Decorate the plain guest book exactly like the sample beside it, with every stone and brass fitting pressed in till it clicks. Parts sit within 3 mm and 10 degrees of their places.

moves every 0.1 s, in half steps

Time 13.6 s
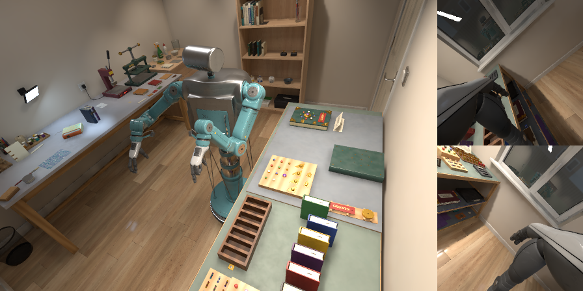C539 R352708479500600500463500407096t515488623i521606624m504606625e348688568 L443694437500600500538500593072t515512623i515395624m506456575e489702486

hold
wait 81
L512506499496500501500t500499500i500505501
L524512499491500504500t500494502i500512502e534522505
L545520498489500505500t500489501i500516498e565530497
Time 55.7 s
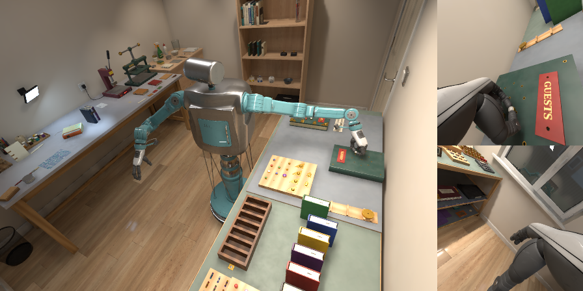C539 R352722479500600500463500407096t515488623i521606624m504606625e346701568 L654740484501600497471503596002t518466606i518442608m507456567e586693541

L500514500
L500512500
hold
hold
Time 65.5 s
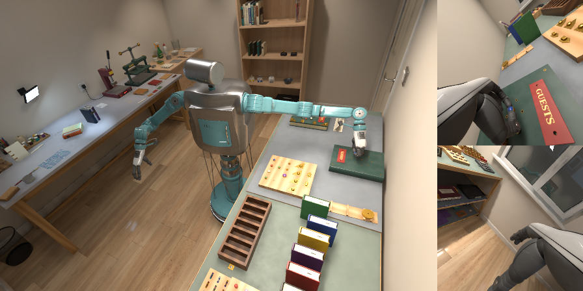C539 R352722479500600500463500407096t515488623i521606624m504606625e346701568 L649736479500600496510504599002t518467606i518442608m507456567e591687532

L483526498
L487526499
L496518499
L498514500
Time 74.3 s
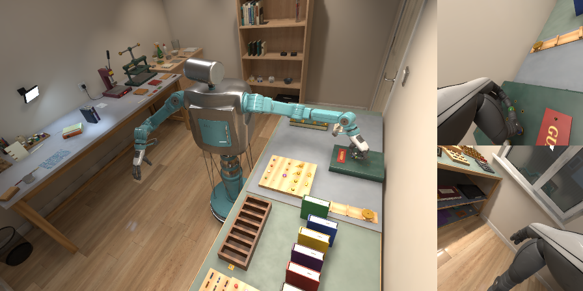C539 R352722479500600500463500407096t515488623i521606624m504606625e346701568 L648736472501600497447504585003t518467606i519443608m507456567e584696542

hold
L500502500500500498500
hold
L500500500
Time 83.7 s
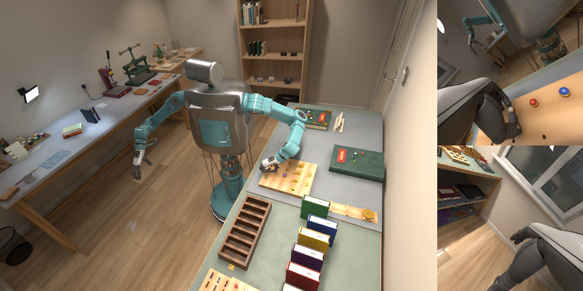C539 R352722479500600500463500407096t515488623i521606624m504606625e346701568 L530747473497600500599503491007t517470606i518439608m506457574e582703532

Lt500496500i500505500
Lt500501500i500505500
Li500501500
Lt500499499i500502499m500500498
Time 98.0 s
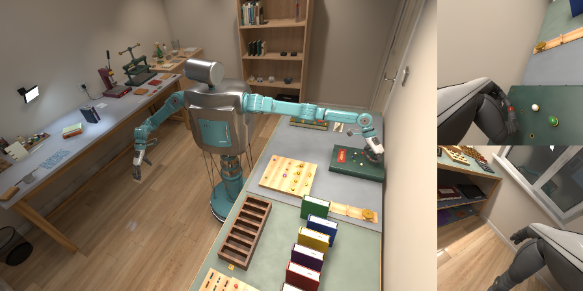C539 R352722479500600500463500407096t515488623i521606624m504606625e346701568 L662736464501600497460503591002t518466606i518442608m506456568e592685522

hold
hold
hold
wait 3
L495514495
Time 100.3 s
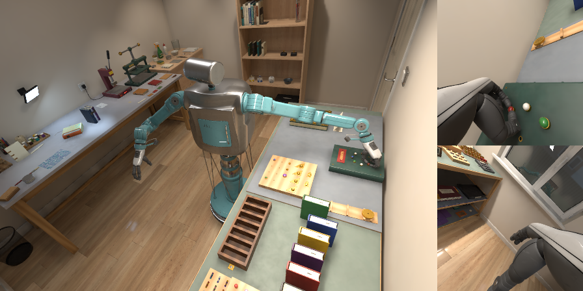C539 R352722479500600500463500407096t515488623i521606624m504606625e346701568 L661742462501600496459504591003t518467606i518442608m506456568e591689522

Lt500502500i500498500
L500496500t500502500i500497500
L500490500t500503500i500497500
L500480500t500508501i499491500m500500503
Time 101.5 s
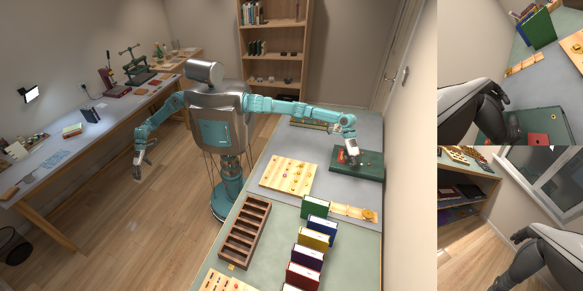C539 R352722479500600500463500407096t515488623i521606624m504606625e346701568 L629732462501600497495503600016t517475606i517431608m506456574e586692541

L380502495500542502500e471536525
L379500493500542502500
L379500493500544502500
L377502493500544502500
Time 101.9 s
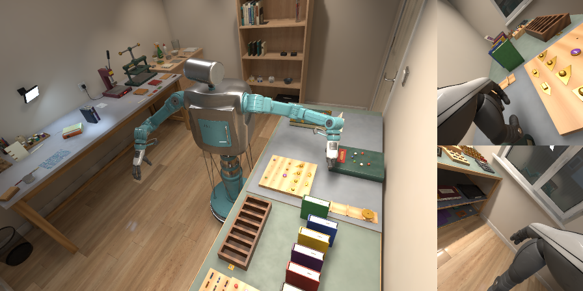C539 R352722479500600500463500407096t515488623i521606624m504606625e346701568 L604732461500600497526503597016t517475606i517431608m506456574e581697547

L377502493498542502500
L377500493498542502500
L379500493500542502500
L379502493500544502500
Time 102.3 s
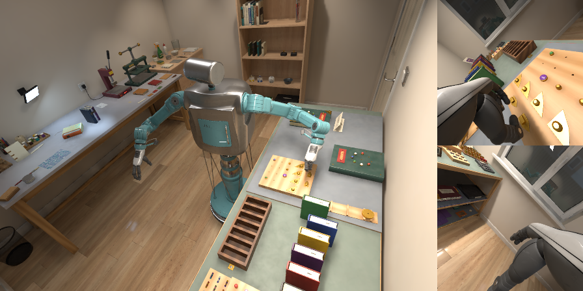C539 R352722479500600500463500407096t515488623i521606624m504606625e346701568 L578732460499600497553503585016t517475606i517431608m506456574e579699549

L379502493500544502500
L379500493500542502500
L379500493500542502500
L379500493500542502500
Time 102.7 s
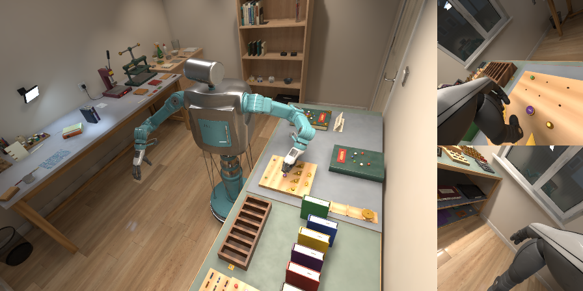C539 R352722479500600500463500407096t515488623i521606624m504606625e346701568 L552732460498600498577503564016t517475606i517431608m506456574e581700544

L380502495500542502500
L384512494500542502500
L392524494500542502500
L423538495500542502500
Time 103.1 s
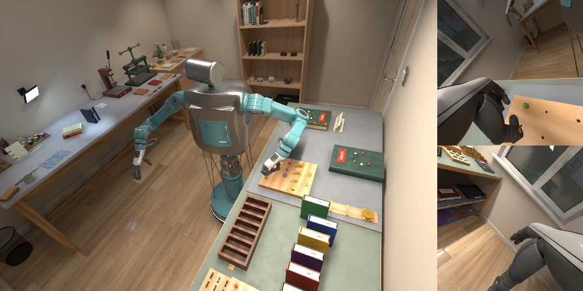C539 R352722479500600500463500407096t515488623i521606624m504606625e346701568 L529736460497600499593503538016t517475606i517431608m506456574e584700531

L458544495498540502500
L483534498498532502500
L493520497500524500500
L500510498500514500500
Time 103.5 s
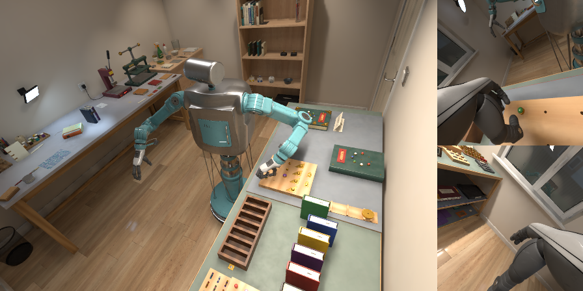C539 R352722479500600500463500407096t515488623i521606624m504606625e346701568 L525742459497600500599503517016t517475606i517431608m506456574e585700522

hold
hold
hold
hold
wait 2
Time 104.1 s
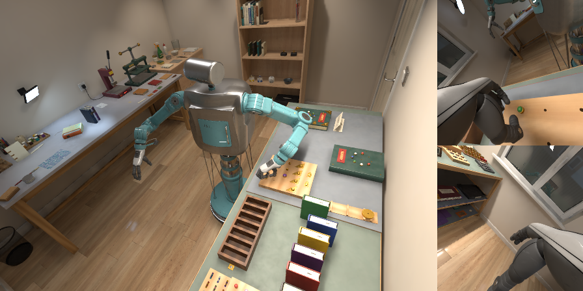C539 R352722479500600500463500407096t515488623i521606624m504606625e346701568 L525742459496600499599504516016t517475606i517431608m506456574e585700522

L496510511t501495500i500505500
L494520520
L495526515i501505500
L499524506i501505500
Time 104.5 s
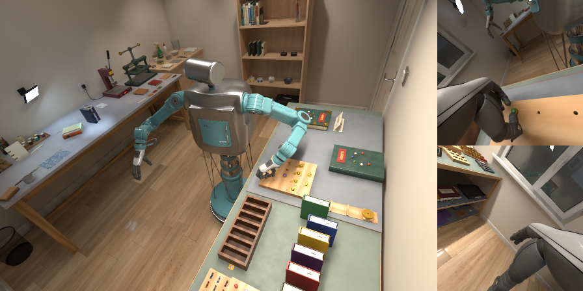C539 R352722479500600500463500407096t515488623i521606624m504606625e346701568 L524746462496600499599504516009t518470606i518436608m506456574e585701525

L500516500t500499500i501505500
L500506500t500498500i500505500
Lt500497500i500505500
Lt500496500i500503500
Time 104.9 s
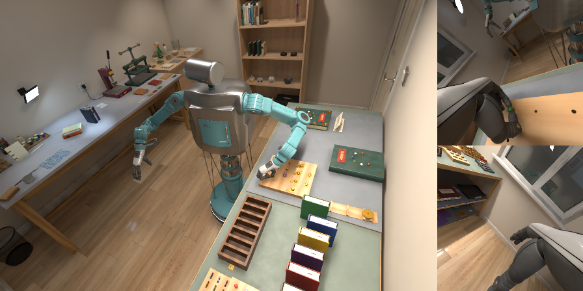C539 R352722479500600500463500407096t515488623i521606624m504606625e346701568 L524747462496600499599504516005t518468606i518441608m506456574e584701525

Lt500498500i500500499
Lt500500499i500502499m500500499
Lt500499499i500503499m500500497
hold
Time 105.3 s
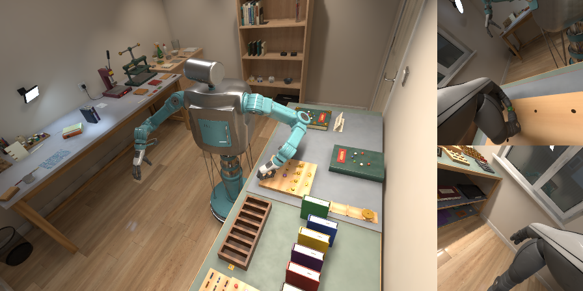C539 R352722479500600500463500407096t515488623i521606624m504606625e346701568 L524748462496600499599504516003t517467606i518442608m506456573e584701525

Li500503499m500500497
Lt500498499m500500497
Lm500500497
hold
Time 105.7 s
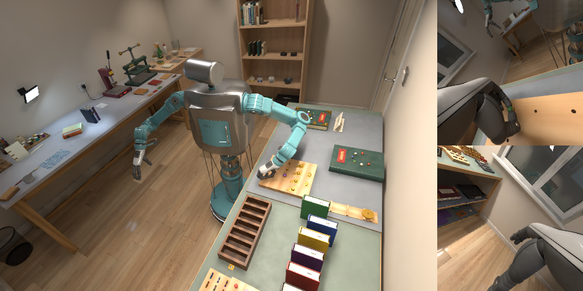C539 R352722479500600500463500407096t515488623i521606624m504606625e346701568 L524748462496600499599504516003t518466606i518442608m506456568e584701525

hold
L500500500m500500498
L500496500
L500492500t500499499
L500488500m500500501
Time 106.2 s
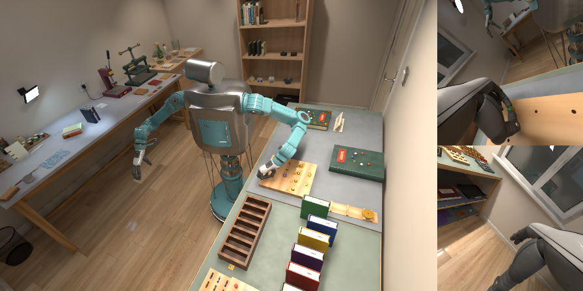C539 R352722479500600500463500407096t515488623i521606624m504606625e346701568 L524747462496600499599504516002t518466606i518442608m507456567e584701525

L500480500
L502470500500498500500
L510460500500490500500
L525454502500482500500
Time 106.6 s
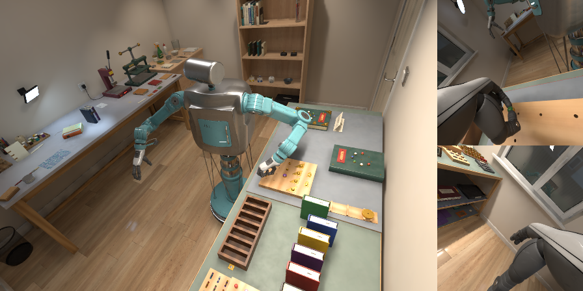C539 R352722479500600500463500407096t515488623i521606624m504606625e346701568 L525741462497600499598504519002t518466606i518442608m507456568e585700525

L563454504500470500500
L600458508500460500500
L621472509500456500500
L627488510502456500500
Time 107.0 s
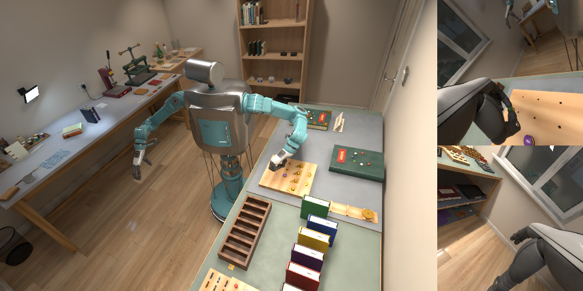C539 R352722479500600500463500407096t515488623i521606624m504606625e346701568 L543732463497600498590504544002t518466606i518442608m507456568e583699539

L629498509502454500500
L631502509500454500500
L632502511500456498500i501504499
L632502511500456498500e497488521
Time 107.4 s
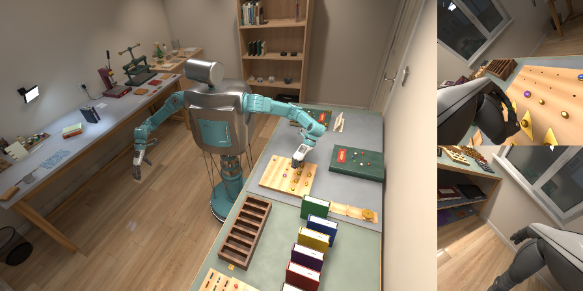C539 R352722479500600500463500407096t515488623i521606624m504606625e346701568 L571732464497600497571504570002t518466606i518442608m507456568e580698548

L631502509502454498500m500500499
L631502509502454498500
L631502509500454498500
L631502509500454498500
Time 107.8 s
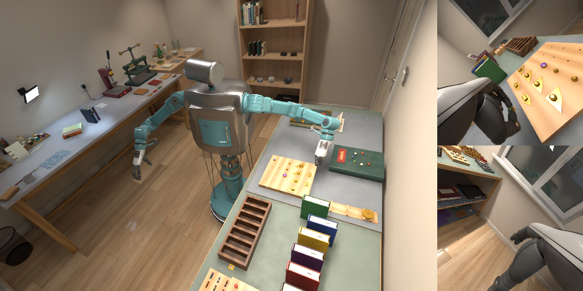C539 R352722479500600500463500407096t515488623i521606624m504606625e346701568 L598732466498600497544504590002t518466606i519442608m507456567e581696549

L631502507500456498500
L631502507500456498500
L631502509502454498500
L631500509502454498500
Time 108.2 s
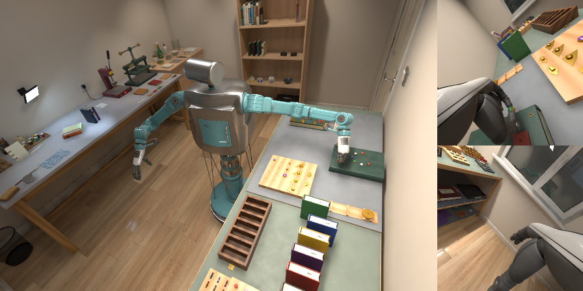C539 R352722479500600500463500407096t515488623i521606624m504606625e346701568 L626732467499600496513504599002t518466606i519442608m507456567e585693544

L631502509502454498500
L631502507500456498500
L623504507500458498500
L614504507502460498500
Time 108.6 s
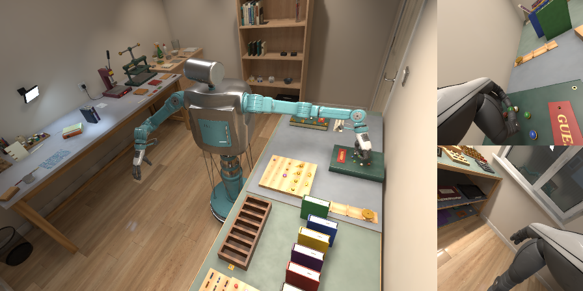C539 R352722479500600500463500407096t515488623i521606624m504606625e346701568 L652732469499600496482504598002t518466606i519442608m507456567e591687531

L595508505502460498500
L572516502501458496500
L546520504501460496500
L525518500502468498500
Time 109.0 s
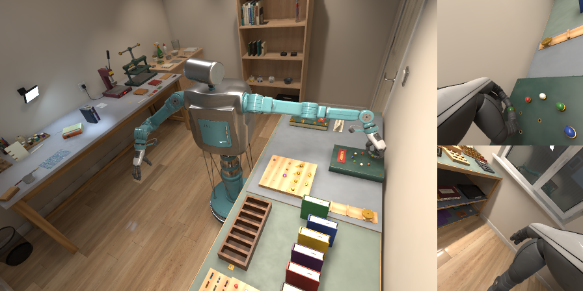C539 R352722479500600500463500407096t515488623i521606624m504606625e346701568 L668735470501600496454504589002t518466606i519442608m507456567e593682520

L510510500502480498500t501499500i500503498
Lt501500500m500500501
L500502500
Lt500499499
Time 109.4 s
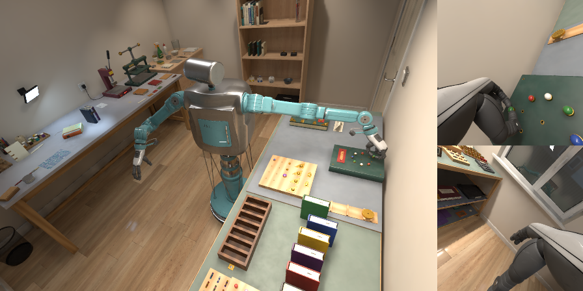C539 R352722479500600500463500407096t515488623i521606624m504606625e346701568 L669736470502600497447504585003t519467607i518443608m507456567e593684522

hold
hold
hold
L495512495
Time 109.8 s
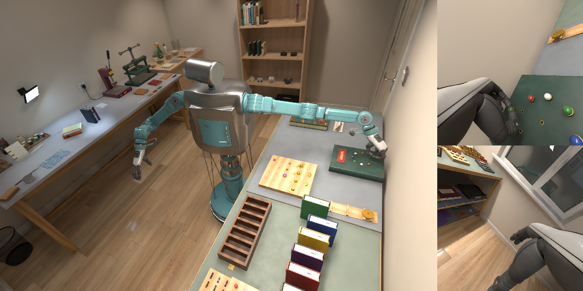C539 R352722479500600500463500407096t515488623i521606624m504606625e346701568 L669736470502600497447504585003t519467606i518443608m507456567e593684522

L490522490
L490522492
L495518497
L500514500
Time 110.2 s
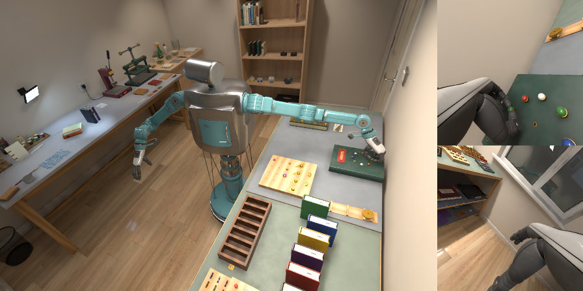C539 R352722479500600500463500407096t515488623i521606624m504606625e346701568 L668740468502600497447504585003t519467606i518443608m507456567e592686522

L500512500
hold
hold
hold
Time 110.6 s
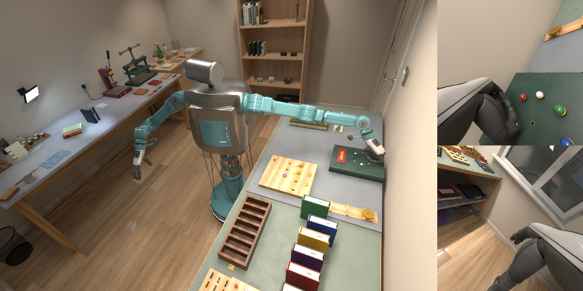C539 R352722479500600500463500407096t515488623i521606624m504606625e346701568 L668742468502600497447504585003t519467606i518443608m507456567e592687521

L500502500i500502499
Lt500499500i500501500
Lt500501500i500499500
L500498500t500502500i500499500
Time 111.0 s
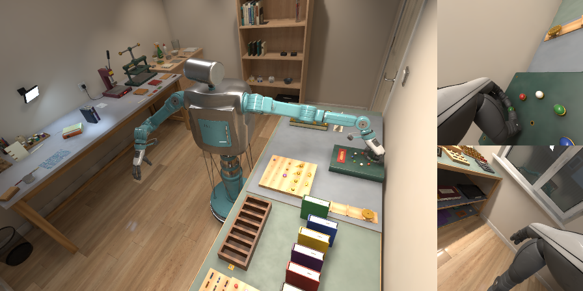C539 R352722479500600500463500407096t515488623i521606624m504606625e346701568 L667742468502600497447504585003t519467607i518442608m507456567e592687521

L500494500t500503500i500498500
L500490502t500503500i500497500
L500482502t499505500i499493499m500500501
L496472501500502502500t499506500i499491500m500500504
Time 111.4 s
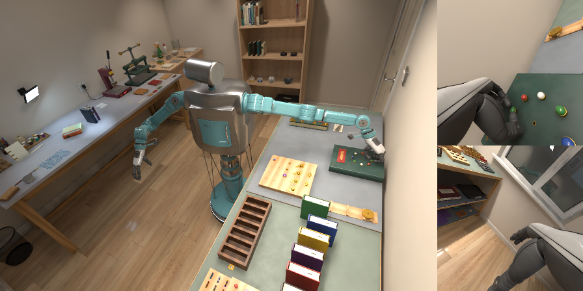C539 R352722479500600500463500407096t515488623i521606624m504606625e346701568 L668740468502600497447504585009t518471607i518438608m507456568e592686522

L474466504500512502500t499504500i499493500m500500505e499492539
L448468508500524500500m500500504e492502563
L415476515500540500500m500500503
L391482519498552500500
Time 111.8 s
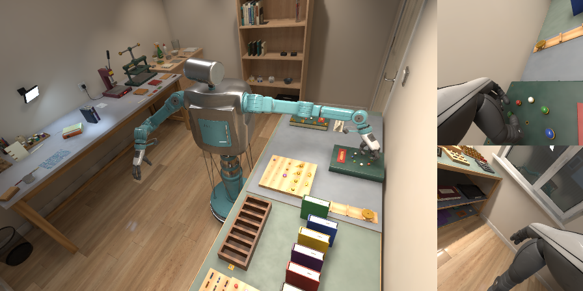C539 R352722479500600500463500407096t515488623i521606624m504606625e346701568 L657733470502600497462503592017t517475607i517431608m507457573e591687534

L378490522498558502500e462540568
L374496523500560502500e461542554
L373500521500560502500
L375502520500560502500
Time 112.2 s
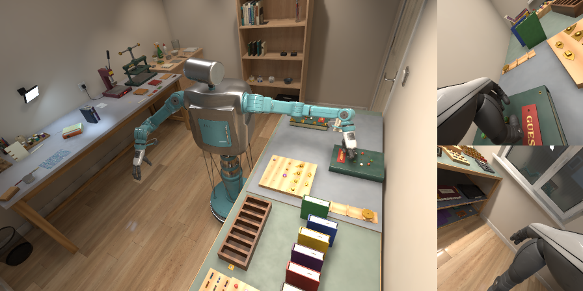C539 R352722479500600500463500407096t515488623i521606624m504606625e346701568 L632732475501600497503503600017t517475607i517431608m507457574e583694547

L375502520500560502500
L373502521500562502500
L373502521498562502500
L375500520499560504500
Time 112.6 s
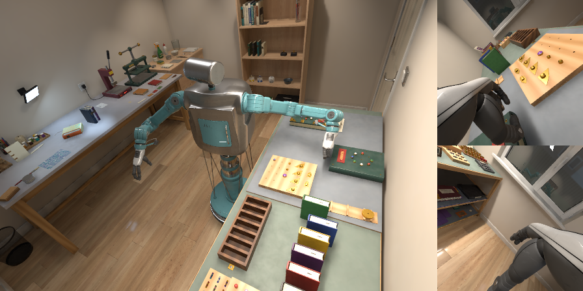C539 R352722479500600500463500407096t515488623i521606624m504606625e346701568 L606732480500600497544503590017t517475607i517431608m507457574e576697556

L375500520501560504500
L375502520500560502500
L373502521500560502500
L373500521500560502500
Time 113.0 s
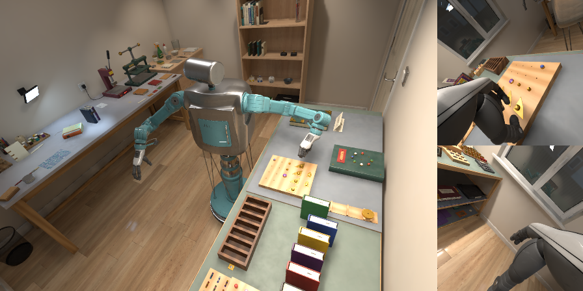C539 R352722479500600500463500407096t515488623i521606624m504606625e346701568 L579732485498600498578503563017t517475607i517431608m507457574e572699561

L375500520500560502500
L375502520500560502500
L377514520501560504500
L387526518501560504500
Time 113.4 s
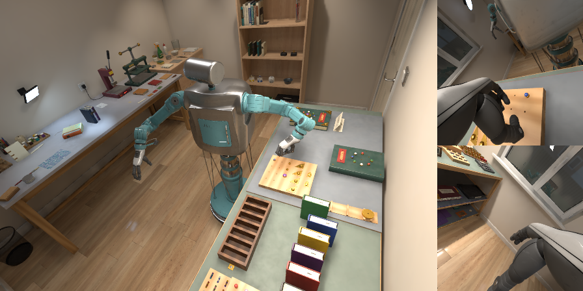C539 R352722479500600500463500407096t515488623i521606624m504606625e346701568 L553733490498600499597502525017t517475607i517431608m507457574e571700561

L418538511500560502500
L454542504500558502500
L482534502500548502500e534492461
L494522499498534502500e530486471
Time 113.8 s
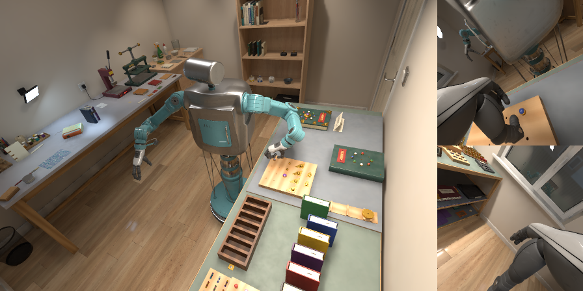C539 R352722479500600500463500407096t515488623i521606624m504606625e346701568 L542740492497600501599503488017t517475607i517431608m507457574e575701554

L498510500500518500500
L500502500500506500500
hold
hold
hold
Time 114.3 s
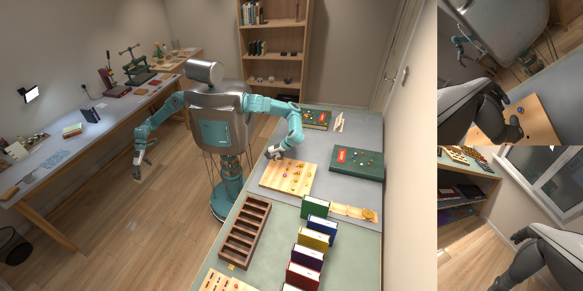C539 R352722479500600500463500407096t515488623i521606624m504606625e346701568 L542742492497600501597503477017t517475607i517431608m507457574e578699551

hold
hold
L502512510t500495500i500505500
L502522518
L501528514i501505500
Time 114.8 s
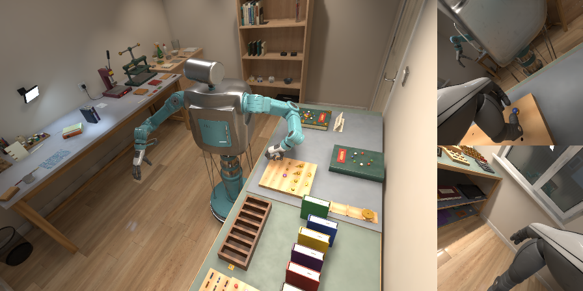C539 R352722479500600500463500407096t515488623i521606624m504606625e346701568 L542745495497600501597504477011t517471607i517435608m507457574e576699554

L501526504t500498500i501505500
L500516500i501505500
Lt500498500i500505500
Lt500497500i500505500
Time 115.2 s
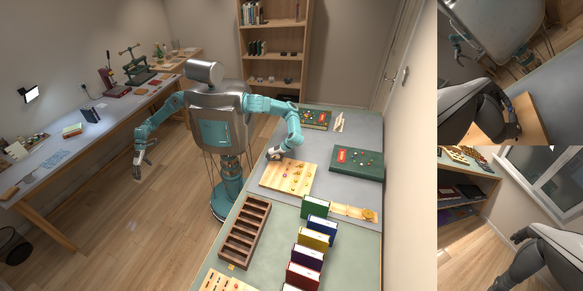C539 R352722479500600500463500407096t515488623i521606624m504606625e346701568 L542748495497600501597503477006t517470606i518440608m507457574e575700554

Lt500496500i500505500
Li500503500
Lt500500499i500501499
Lt500499499i500502499m500500497
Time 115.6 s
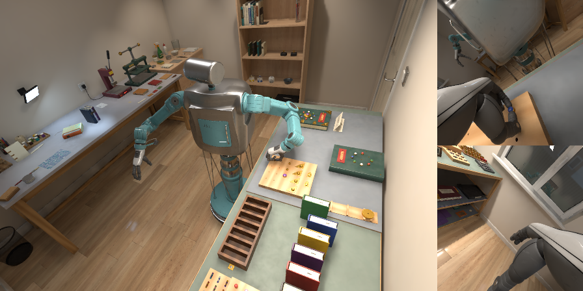C539 R352722479500600500463500407096t515488623i521606624m504606625e346701568 L542748495497600501597503477003t517468606i518443608m507457574e575700554

Lt501497499i501503499
Lm500500497
Lt500498499m500500497
hold
Lm500500497
hold
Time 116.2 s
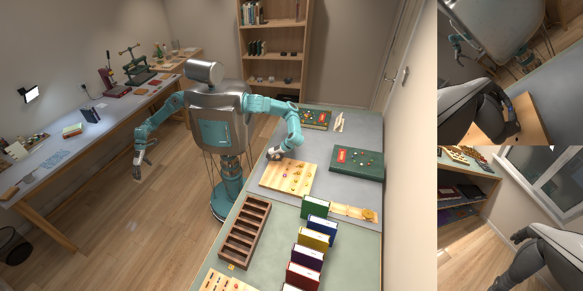C539 R352722479500600500463500407096t515488623i521606624m504606625e346701568 L542748495497600501597504477002t518467606i519443608m507456568e575700554

L500502500
L500498500
L500496500
L500492500
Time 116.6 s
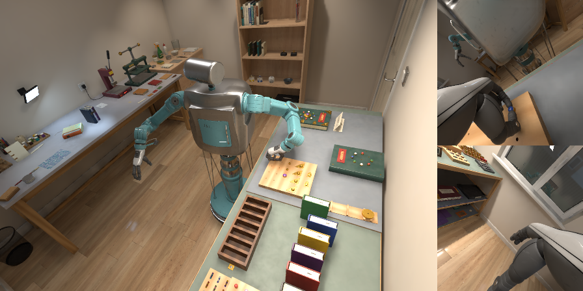C539 R352722479500600500463500407096t515488623i521606624m504606625e346701568 L542747495497600501597504477002t518467606i519443608m507456567e575700554

L500484500
L500474500
L506464499500492500500
L516456498500476500500
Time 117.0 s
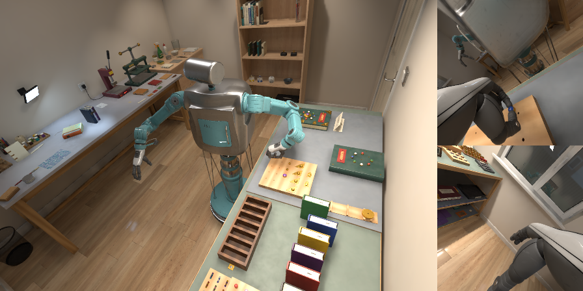C539 R352722479500600500463500407096t515488623i521606624m504606625e346701568 L543741495497600501598503481002t518467606i519443608m507456567e576698555

L542454496500456500500
L579454494500438500500
L608464490500426500500
L622482488500422500500e471508525
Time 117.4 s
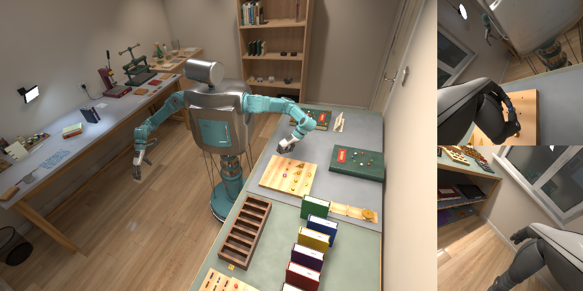C539 R352722479500600500463500407096t515488623i521606624m504606625e346701568 L557733493497600499598503520002t518467606i519443608m507456567e572695563

L624494488500422500500e471528509
L624500488500422500500e482524500
L626502487500420498500
L626502487500420498500
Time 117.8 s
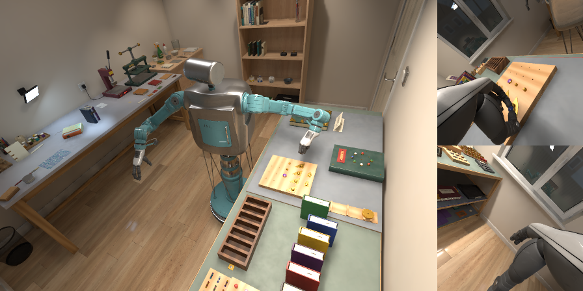C539 R352722479500600500463500407096t515488623i521606624m504606625e346701568 L587732490497600497566504575002t518467606i519443608m507456567e569699564

L626502487500422498500
L626502487502422498500
L626502487502422498500
L626502486500422498500
